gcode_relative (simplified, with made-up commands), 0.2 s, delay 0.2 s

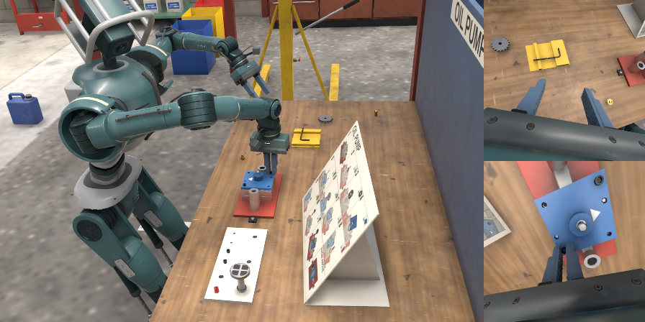R 484 -3 933, 0 -1 -100, -99 15 0, 8. L 409 347 1033, 58 -27 -77, -43 -91 0, 59. Base. Camera 680 -1291 1743, -19 84 -51, 98 17 -8

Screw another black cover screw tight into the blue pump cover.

T1 G91 G1 X-0.8 Y0.4 Z0.1 A0.0 B0.1 C24.9 S23.1
